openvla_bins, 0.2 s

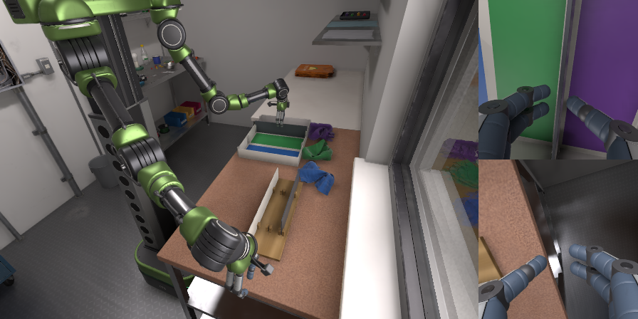R 16 315 646, 9 84 54, -55 49 -67, 26, tips 0 -22 146, 12 21 146, -12 21 146. L 248 -215 1495, 1 89 46, 36 -43 82, 19, tips 0 19 146, 12 -18 147, -12 -18 147. Base. Camera 768, -6 -82 -57

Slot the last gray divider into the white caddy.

128 128 128 128 128 128 53 128 128 128 128 128 128 128 128 128 126 120 108 129 135 133 39 128 128 128 128 128 128 128 128 128 128 128 128
